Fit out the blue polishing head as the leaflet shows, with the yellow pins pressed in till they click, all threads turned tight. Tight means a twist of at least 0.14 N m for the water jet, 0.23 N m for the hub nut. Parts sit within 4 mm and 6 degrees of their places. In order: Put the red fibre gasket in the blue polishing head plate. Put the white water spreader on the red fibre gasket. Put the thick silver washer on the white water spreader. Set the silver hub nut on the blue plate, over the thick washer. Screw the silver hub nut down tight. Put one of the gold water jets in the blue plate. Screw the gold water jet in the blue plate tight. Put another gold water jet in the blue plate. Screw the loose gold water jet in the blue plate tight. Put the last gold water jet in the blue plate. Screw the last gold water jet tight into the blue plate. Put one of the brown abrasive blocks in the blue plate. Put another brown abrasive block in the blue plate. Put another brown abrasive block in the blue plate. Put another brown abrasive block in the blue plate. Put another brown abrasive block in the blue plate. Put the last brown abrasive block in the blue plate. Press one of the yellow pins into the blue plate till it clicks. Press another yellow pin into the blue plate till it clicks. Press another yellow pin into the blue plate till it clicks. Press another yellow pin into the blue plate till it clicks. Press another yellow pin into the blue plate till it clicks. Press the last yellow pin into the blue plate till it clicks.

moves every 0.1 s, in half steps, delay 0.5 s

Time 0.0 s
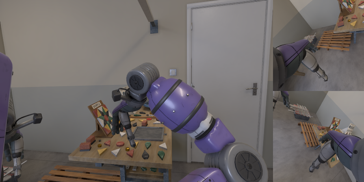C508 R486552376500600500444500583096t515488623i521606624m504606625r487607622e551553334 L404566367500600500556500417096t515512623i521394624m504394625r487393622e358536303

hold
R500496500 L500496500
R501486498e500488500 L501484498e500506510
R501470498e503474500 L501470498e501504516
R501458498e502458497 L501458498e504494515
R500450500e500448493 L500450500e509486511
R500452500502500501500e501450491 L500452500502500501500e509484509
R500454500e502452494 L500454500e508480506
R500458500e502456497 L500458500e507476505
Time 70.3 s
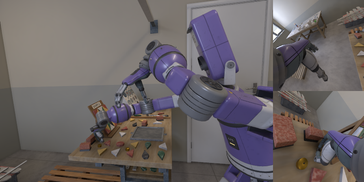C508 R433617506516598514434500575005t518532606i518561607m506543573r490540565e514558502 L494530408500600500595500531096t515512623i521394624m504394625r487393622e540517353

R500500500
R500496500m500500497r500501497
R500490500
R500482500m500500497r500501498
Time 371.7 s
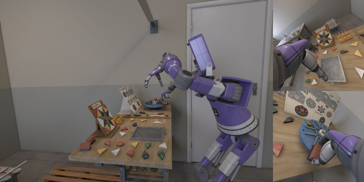C508 R571591677500600500426500567054t516508624i524576625m506576625r490543555e659516651 L529530541500600500599500515096t515512623i521394624m504394625r487393622e565517479

R490502508
R490502508
R490502508
R490502508
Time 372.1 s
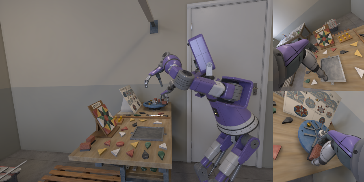C508 R569592678500600500426500567054t515507624i524576625m506576625r490543555e657516652 L529530541500600500599500514096t515512623i521394624m504394625r487393622e565517479

R490500508
R490500508
R490502508
R491500509
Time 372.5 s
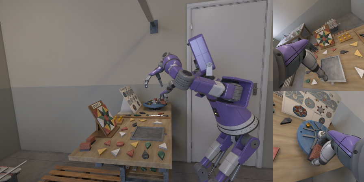C508 R567592680500600500426500567054t515507624i524575625m506576625r490543555e655517653 L529530541500600500599500514096t515512623i521394624m504394625r487393622e565517479

R491500509
R490502508
R490500508
R490500508
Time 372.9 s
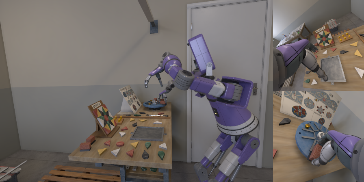C508 R565592682500600500426500567054t515507624i524575625m506576625r490543555e653517654 L529530541500600500599500515096t515512623i521394624m504394625r487393622e565517479

R489500509
R491500509499500502500
R491502509
R490500508
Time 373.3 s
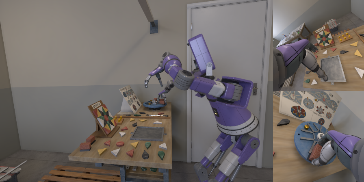C508 R563592683500600500426500567054t515507624i524575625m506576625r490543555e651518655 L529530541500600500599500515096t515512623i521394624m504394625r487393622e565517479

R490500508
R490502510
R490500510
R491500509
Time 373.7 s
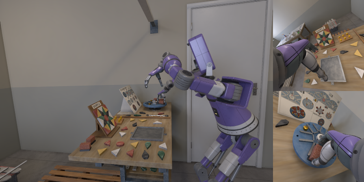C508 R562592685500600500426500567054t515507624i524575625m506576625r490543555e650518656 L529530541500600500599500515096t515512623i521394624m504394625r487393622e565517479

R493500507
R494500505
hold
hold
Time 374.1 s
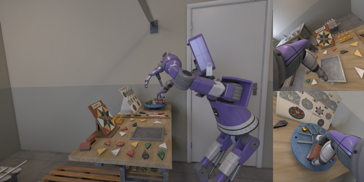C508 R559592687500600500426500567054t515507624i524575625m506576625r490543555e648519656 L529530541500600500599500515096t515512623i521394624m504394625r487393622e565517479

hold
R499500502500500500500
hold
hold
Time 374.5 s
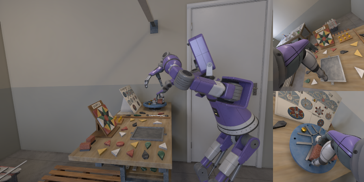C508 R559592688500600500426500567054t515506624i524574625m506575625r490543555e647519657 L529530541500600500599500514096t515512623i521394624m504394625r487393622e565517479

hold
Rt501516499i499494499m500494498
R496500502502500501500t500504500i500498500m500499500
Rt500499500i500501500m500501500
R499496502t500499500i500502500m500502500
R500476500t500499500i500503500m500503500
R500456500t500499500i500503500m500503500
R500450500t500496500i500509500m500509500r500499503
R500460500t500498500i500510500m500509500r500499505
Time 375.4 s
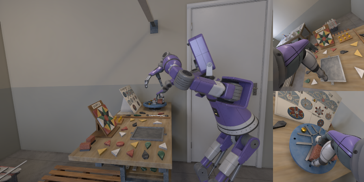C508 R558592688500600500426500567056t515503624i524575625m506575625r490543555e647519657 L529530541500600500599500515096t515512623i521394624m504394625r487393622e565517479

R500476500t500502500r500499505
Rt500505500r500499505
Rt500506500r500499505
Rr500499504
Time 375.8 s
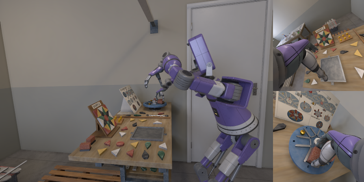C508 R558585688499600500426499567064t515501624i524580625m506580625r490543556e648517656 L529530541500600500599500515096t515512623i521394624m504394625r487393622e565517479

Rr500499503
B501501500
B502504500
B503507500
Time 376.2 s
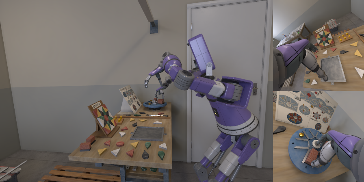C508 R558582688499600500426499567068t515504624i524587625m506586625r490541563e649516655 L529530541500600500599500515096t515512623i521394624m504394625r487393622e565517479

B505510500
B506513500
B508515500
B509518500
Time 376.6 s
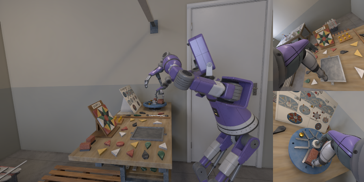C508 R558582687499600500426499567066t515506624i524587625m506586625r490540566e648516655 L529530541500600500599500515096t515512623i521394624m504394625r487393622e565517478

B511520500
B512523500
B513525501
B514528501
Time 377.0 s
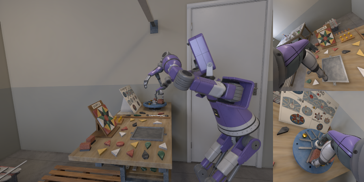C508 R556582682499600500426499567066t515506624i524587625m506586625r490540566e647516649 L527530535500600500599500515096t515512623i521394624m504394625r487393622e563517473

B514529500
B515531500
B517533500
B518535500
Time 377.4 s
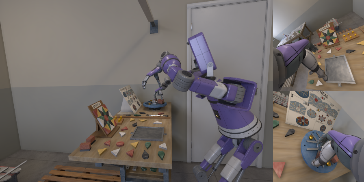C508 R553582672499600500426499567066t515506624i524587625m506586625r490540566e643516639 L524530525500600500599500515096t515512623i521394624m504394625r487393622e560517463

B519537500
B519539501
B520539501
B520539500
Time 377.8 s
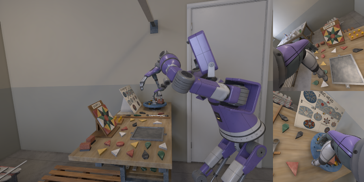C508 R548582658499600500425499567066t515506624i524587625m506586625r490540566e639516626 L519530511500600500599500515096t515512623i521394624m504394625r487393622e555517449

B521540500
B521541500
B521542501
B521542501
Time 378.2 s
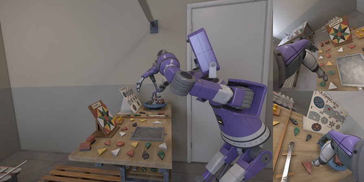C508 R542582641499600500425499567066t515506624i524587625m506586625r490540566e633516609 L514530494500600500599500515096t515512623i521394624m504394625r487393622e550517432

B521542500
B521541500
B520540500
B520540501
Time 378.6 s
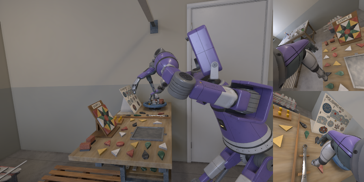C508 R536582623499600500425499567066t515506624i524587625m506586625r490540566e627516591 L507530476500600500599500515096t515512623i521394624m504394625r487393622e544517414

B520539500
B520538500
B518536500
B518535501
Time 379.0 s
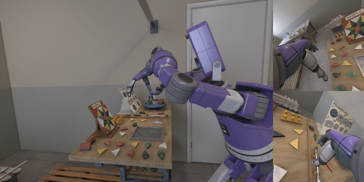C508 R530582604499600500425499566066t515506624i524587625m506586625r490540566e620516572 L501530457500600500599500515096t515512623i521394624m504394625r487393622e538517395

B517534501
B516532500
B515530500
B514528500
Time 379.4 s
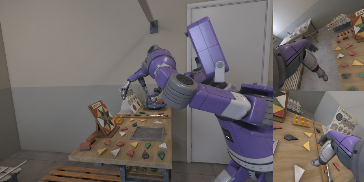C508 R524582587499600500425499566066t515506624i524587625m506586625r490540566e615516555 L495530440500600500599500515096t515512623i521394624m504394625r487393622e532517378

B513525500
B512523500
B510520501
B509518501
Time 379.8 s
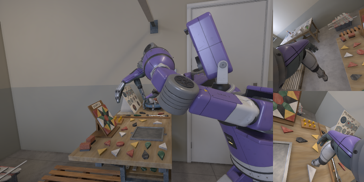C508 R519581572499600500425499566066t515506624i524587625m506586625r490540566e610516541 L491530425500600500599500515096t515512623i521394624m504394625r487393622e527517363

B507515500
B506512500
B505510500
B504507500
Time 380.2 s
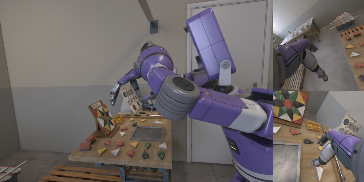C508 R515582562499600500425499566066t515506624i524587625m506586625r490540566e606516530 L487530415500600500599500515096t515512623i521394624m504394625r487393622e524517353

hold
B501501500
hold
hold
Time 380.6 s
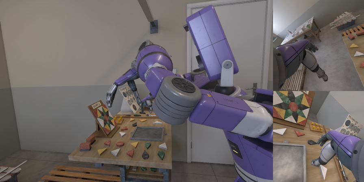C508 R514582556499600500425499566066t515506624i524587625m506586625r490540566e604516524 L486530409500600500599500515096t515512623i521394624m504394625r487393622e522517347

hold
hold
hold
R483504478500494500500i500501500m500501500
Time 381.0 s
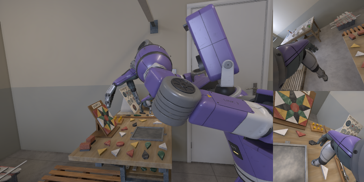C508 R513582555499600500425499566066t515506624i524587625m506586625r490540566e604516523 L485530408500600500599500515096t515512623i521394624m504394625r487393622e522517346

R465508453500488500500t500494500i500506500m500507500
R445514425500482500500
R434516410498480499500
R427518402498478499500
R425516401500476500500
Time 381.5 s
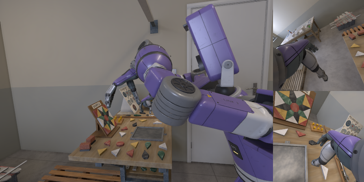C508 R513582555499600500425499566066t515506624i524587625m506586625r490540566e603517524 L485530408500600500599500515096t515512623i521394624m504394625r487393622e522517346

R424518400500474500500
R421518403500476500500
R415518408500476500500
R408516416500478500500
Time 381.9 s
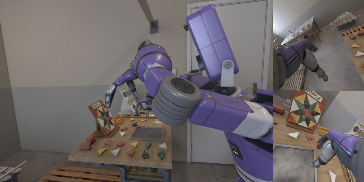C508 R501584538500600500417500556077t515501624i524593625m506593625r490540566e594520527 L485530408500600500599500515096t515512623i521394624m504394625r487393622e522517346

R400516423500478500500
R396516432499478502500
R392514441500480503500
R385514444500480503500e392560456
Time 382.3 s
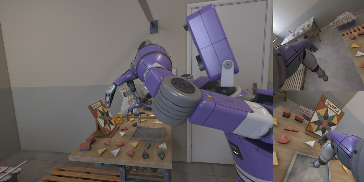C508 R485588518500600500408500540078t515500624i524593625m506593625r490540566e577529529 L485530408500600500599500515096t515512623i521394624m504394625r487393622e522517346

R383514447502480501500
R385512448502480501500
R386514449500480503500
R385514451500480503500
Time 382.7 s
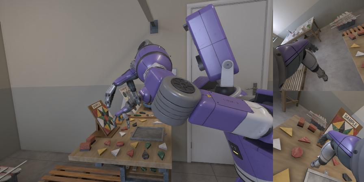C508 R464591502501600500403501525078t515500624i524593625m506593625r490540566e555545525 L485530408500600500599500515096t515512623i521394624m504394625r487393622e522517346

R395512455500482503500
R410510461502486501500
R430508470500490503500
R451504483500492503500
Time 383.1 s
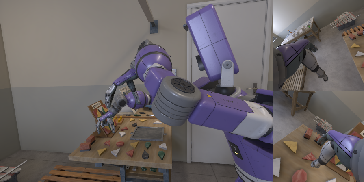C508 R441594491501600500401501511078t515500624i524593625m506593625r490540566e533554512 L485530408500600500599500515096t515512623i521394624m504394625r487393622e522517346

R475502494
hold
R499500502
hold
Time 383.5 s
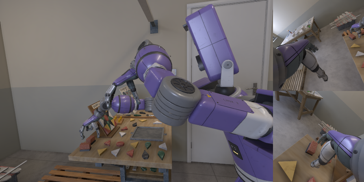C508 R420597481501600500400501499078t515500624i524593625m506593625r490540566e516555493 L485530408500600500599500515096t515512623i521394624m504394625r487393622e522517346

R499502502
R499514502
R499528504
R500538503
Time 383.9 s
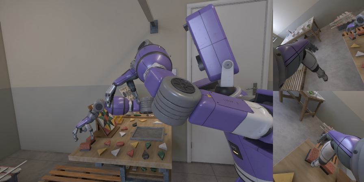C508 R416597479500600500400500496078t515500624i524593625m506593625r490540566e514554489 L485530408500600500599500515096t515512623i521394624m504394625r487393622e522517346

R502538501
R500532500
R499526502
R500514500
